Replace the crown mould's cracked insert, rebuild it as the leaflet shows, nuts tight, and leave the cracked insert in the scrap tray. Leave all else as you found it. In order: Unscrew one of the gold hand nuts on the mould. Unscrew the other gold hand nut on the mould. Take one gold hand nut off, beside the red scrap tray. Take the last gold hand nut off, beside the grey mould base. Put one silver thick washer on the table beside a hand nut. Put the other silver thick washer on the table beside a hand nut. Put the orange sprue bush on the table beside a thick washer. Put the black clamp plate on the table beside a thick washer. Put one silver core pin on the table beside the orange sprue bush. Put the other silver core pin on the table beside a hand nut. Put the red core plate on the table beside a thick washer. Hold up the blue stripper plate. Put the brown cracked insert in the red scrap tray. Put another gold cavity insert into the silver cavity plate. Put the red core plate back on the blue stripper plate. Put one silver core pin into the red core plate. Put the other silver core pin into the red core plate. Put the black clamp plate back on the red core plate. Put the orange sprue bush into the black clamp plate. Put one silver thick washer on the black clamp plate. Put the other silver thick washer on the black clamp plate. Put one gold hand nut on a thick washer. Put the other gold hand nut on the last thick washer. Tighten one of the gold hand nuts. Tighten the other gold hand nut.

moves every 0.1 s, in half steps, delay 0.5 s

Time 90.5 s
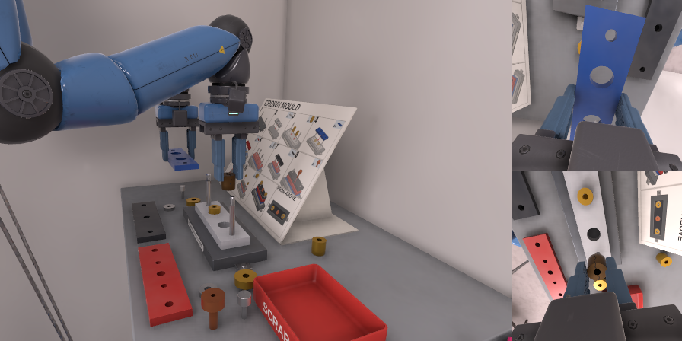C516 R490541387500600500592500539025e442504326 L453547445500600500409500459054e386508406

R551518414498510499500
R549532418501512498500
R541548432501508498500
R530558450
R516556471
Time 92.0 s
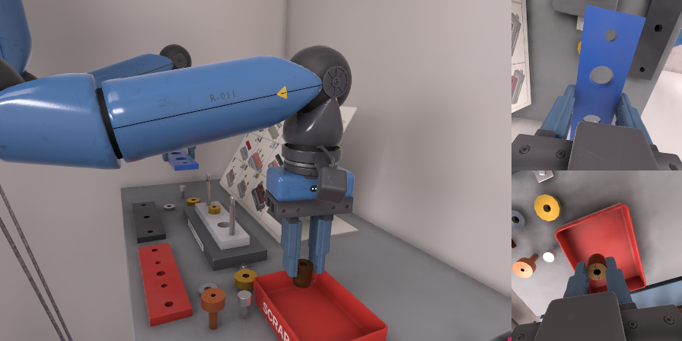C516 R518558341500600500597500524025e443506312 L453547445500600500409500459054e386508406

R500518500500500500513
hold
hold
hold
R498496499
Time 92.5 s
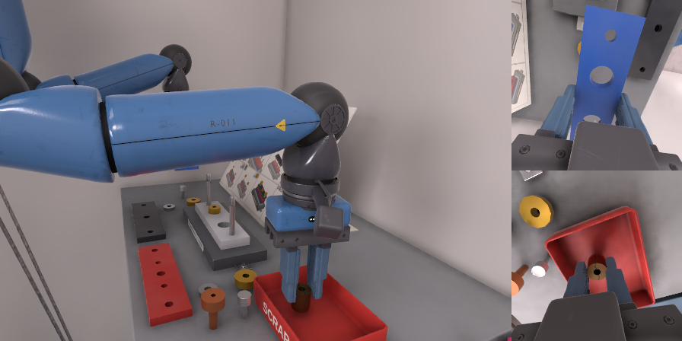C516 R518569341500600500597500524025e443506312 L453547445500600500409500459054e386508406

R498480499
R500466500
R500462500
R501468504
R508480525504500501500
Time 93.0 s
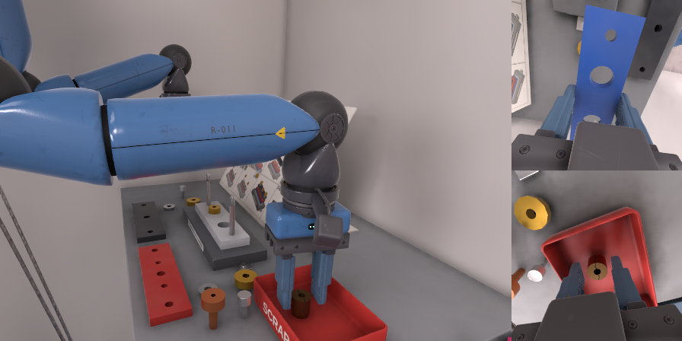C516 R518569341500600500597500524038e443506312 L453547445500600500409500459054e386508406

R517490546508500502500
R525496569512498503500
R531498587515498504500
R535498594517498505500
R533498594517498505500
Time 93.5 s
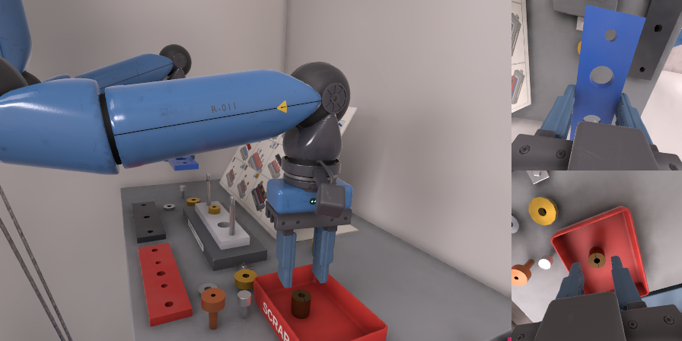C516 R518561344500600502597500524038e444505313 L453546445500600500409500459054e386508406

R532500589519498505500
R530502582519498505500
R523504562
R515506537504500499500
R506504516
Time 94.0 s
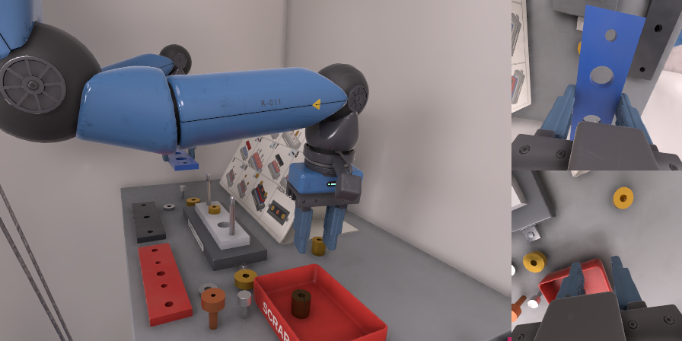C516 R527560367496599515597500526038e458500322 L453547445500600500409500459054e386508406

R501500504
hold
hold
R499520502
R498538508
